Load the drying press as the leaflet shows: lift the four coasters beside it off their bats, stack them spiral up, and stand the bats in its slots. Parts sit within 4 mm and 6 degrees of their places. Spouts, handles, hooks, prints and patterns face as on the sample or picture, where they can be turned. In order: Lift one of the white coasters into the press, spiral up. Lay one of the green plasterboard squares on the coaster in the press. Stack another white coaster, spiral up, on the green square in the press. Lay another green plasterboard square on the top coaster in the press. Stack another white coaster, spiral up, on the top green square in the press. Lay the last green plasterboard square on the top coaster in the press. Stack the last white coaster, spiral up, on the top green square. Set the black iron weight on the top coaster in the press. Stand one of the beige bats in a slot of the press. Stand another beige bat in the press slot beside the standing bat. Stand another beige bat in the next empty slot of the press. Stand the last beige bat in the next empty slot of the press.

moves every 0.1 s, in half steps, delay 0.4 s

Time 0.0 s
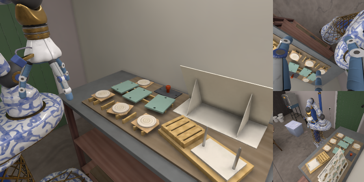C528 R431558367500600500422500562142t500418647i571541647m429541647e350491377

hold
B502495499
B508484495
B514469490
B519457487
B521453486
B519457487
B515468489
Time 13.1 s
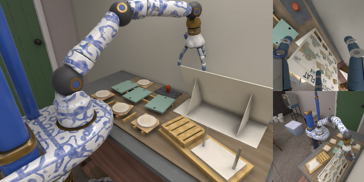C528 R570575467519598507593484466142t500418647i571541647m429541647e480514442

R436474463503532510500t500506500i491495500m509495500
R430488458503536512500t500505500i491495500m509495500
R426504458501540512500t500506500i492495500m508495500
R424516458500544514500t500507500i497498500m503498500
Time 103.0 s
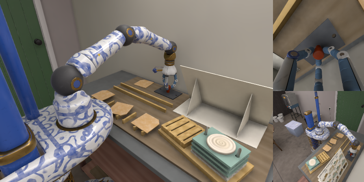C528 R543628503502600500546499589027t500479648i519511648m482511648e481538458

hold
R500502500
R500492500
R498480498
R497474494
R490470483500502500500
R482462464e473446493
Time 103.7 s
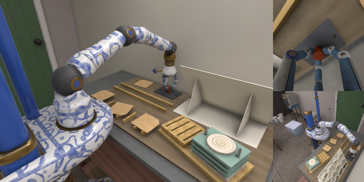C528 R543629503501600500546499589024t500479646i518510646m483510646e481538458

R470458442
R462452422500502500500
R464452406498504500500
R469452398
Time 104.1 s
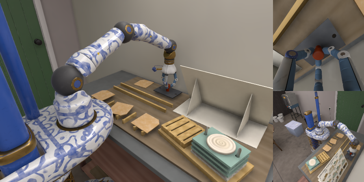C528 R542625501501600500547499588024t500479646i518510646m483510646e480534457

R473454395498504502500
R477454393
R483456392498504502500
R488458390498506502500
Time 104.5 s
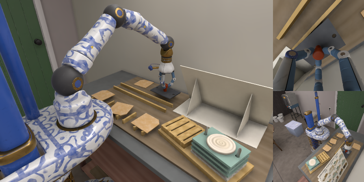C528 R535616483502600500548499588024t500479646i518510646m483510646e472517452

R494460389500506500500
R498462389500506500500e487464450
R504462390
R508464390498504502500
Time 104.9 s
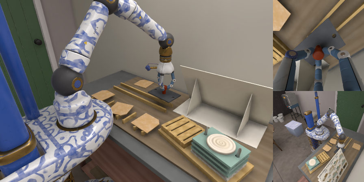C528 R530608461501600500551499586024t500479646i518510646m483510646e466502440

R512466387498506502500
R516468387498506500500
R518470391498506500500
R524472392
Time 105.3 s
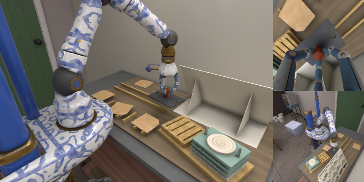C528 R530601438501600501554499584024t500479646i518510646m483510646e463494429

R528474392500504500500
R534476391500506500500
R538478393498506500500
R545482398498504500500
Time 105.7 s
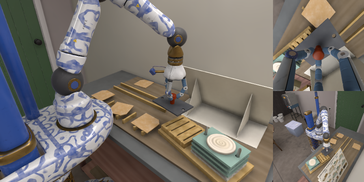C528 R533596415501600500557500582024t500479646i518510646m483510646e464490419

R551484401498504500500
R559488404500504500500
R566492411500504500500e569546473
R573498423
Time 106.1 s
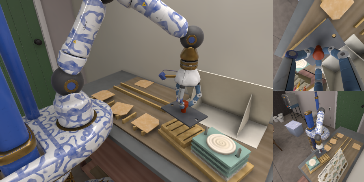C528 R540592392500600500560500580024t500479646i518510646m483510646e470491412

R575502438498502498500
R563504456498502498500
R545506475
R523512488
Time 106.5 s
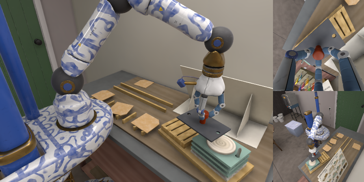C528 R553590372499600500562501578024t500479646i518510646m483510646e483499405

R509516495
R502508500
hold
hold
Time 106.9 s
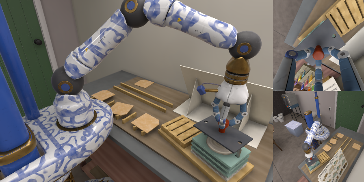C528 R565593364500600499563501578024t500479646i518510646m483510646e495509399

hold
R500502500
R500508500
R500514500
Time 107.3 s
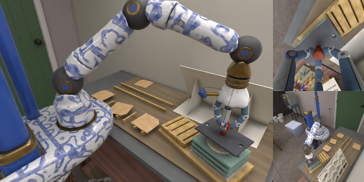C528 R566595364500600499563501578024t500479646i518510646m483510646e496511399

R498516500
R498520500
R500520500
R500516500
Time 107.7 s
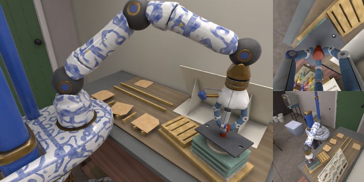C528 R566597364500600499563501578024t500479646i518510646m483510646e496511399

R498516500t500515493i481488488m518489489
R498508500t500505498i493496497m507496497
R498500500502500500500t500499500i501500500m499500500
R500500500t500499500i501500500m499501500
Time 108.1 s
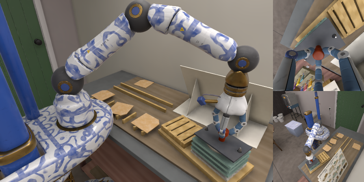C528 R566602364500600499563501578024t500479646i518510646m483510646e498513399

R500498500t500498500i501501500m499501500
Rt500498500i501501500m499501500
Rt500494500i505503500m495503500
Rt500490500i510505500m490506500
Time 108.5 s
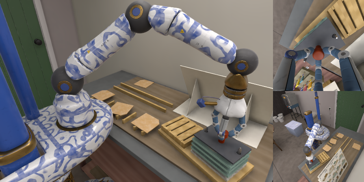C528 R566603364500600500563500578028t500478646i519511646m481511646e498513398

hold
hold
R498488502500498500500i502502500
R496476504t500497500i502502500m497501500
R489472509498496500500m498501500
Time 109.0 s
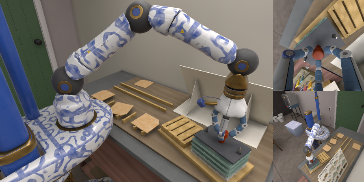C528 R566603364500600500563500578040t500471646i524514646m476514646e498514398

R480476520498494500500t500497500i503502500m497502500
R464480538498490502500t500493500i507504500m493504500
R446482557498484504500t500488500i511506500m489506500e454456539
R430490571498478504500t500484500i514508500m486508500e443450544
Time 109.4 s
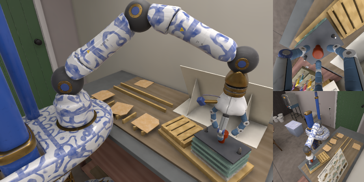C528 R566601364500600500562500578053t500466646i530517647m470517646e497512398

R421500578497474506500t500482500i516509500m484509500e437450540
R419506580497470506500t500482500i516509500m484509500e436456533
R419508582497466508500t500483501i516509500m484509500
R417510582497464508500t500485501i515509500m485509500
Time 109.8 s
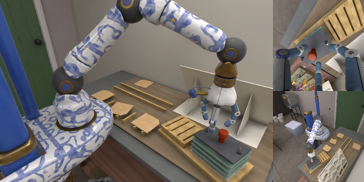C528 R558597371500600498556502583068t500458646i536521647m463521646e490505404

R417512582497464510500t500490500
R419516580497462510500t500493499
R421516580497460510500
R419516582499460510500t500499500
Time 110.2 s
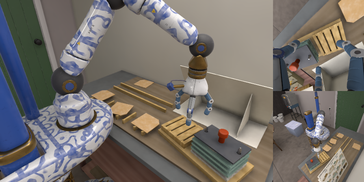C528 R542598388497600496537505593113t500435647i555532647m444532647e476495411

R419518582499460512500
R421518580499458512500
R421518580499458512500
R419518580501458512500e475498524
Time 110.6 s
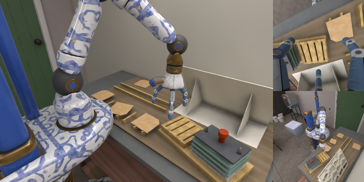C528 R525601405494599492510509599136t500423646i566538647m434538647e465489414

R419520580500458514500
R419520580500458514500
R421520580502458514500
R421520580502460514500
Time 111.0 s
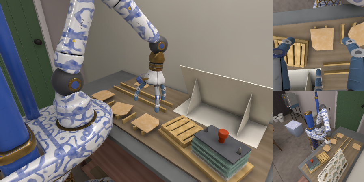C528 R510604420490599488483510598136t500424647i566538647m434538647e457487417

R421522580502460514500
R421522580502462514500
R419522580504462515500
R419524582504464515500
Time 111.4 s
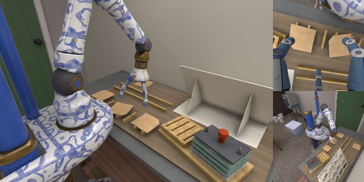C528 R491609439485597483449507586136t500424647i566538647m434538647e453487423

R421524582504466515500e488524551
R423524580505468513500
R421524580505468513500
R421526580505472513500
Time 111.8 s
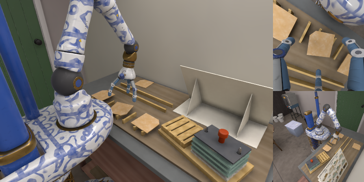C528 R474614455481596479427500568136t500424647i566538647m434538647e452490431

R423526580505474513500
R428526575505478511500
R437524566505482509500
R455518547503490506500
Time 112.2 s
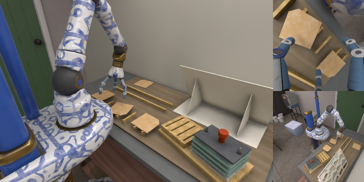C528 R457619472478594475412492548136t500424647i566538647m434538647e449496442

R473510529504494504500
R488504515
hold
hold
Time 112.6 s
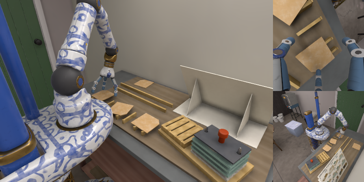C528 R441625488476593473406484531136t500424647i566538647m434538647e447504453

hold
hold
hold
R502500498
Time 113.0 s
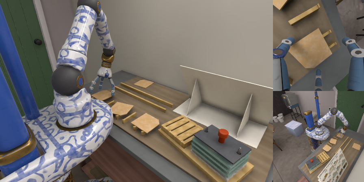C528 R437626492475593474406482528136t500424647i566538647m434538647e446507455

hold
hold
hold
R500506500e493504505
R500514500
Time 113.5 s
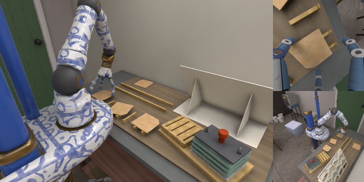C528 R438626492474593474406482529136t500424647i566538647m434538647e446506455

R500518500
R500518500t500503500i498499500m502499500
R500512500t500509500i494496500m507496500
Rt500512500i491494500m510494500
R500502500t500509500i491495500m509495500
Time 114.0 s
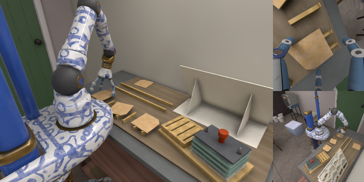C528 R438628492474593474406482529136t500424647i566538647m434538647e446507456

Rt500497500i502501500m500499501
R502502500m499498501
R502500502m499497501
R502500502t500502500i499499500m503497500
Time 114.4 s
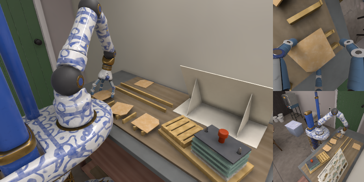C528 R438630492474593474406482529123t500430647i560534647m439536647e446509457

R502500502
hold
hold
hold
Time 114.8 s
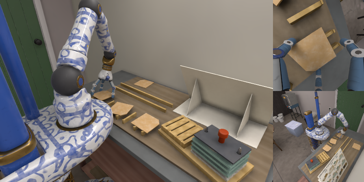C528 R438631492475593474406482529127t500427647i561535647m438535647e446509458

R500490500
R500480498
R498470496
R494462495
R493452493
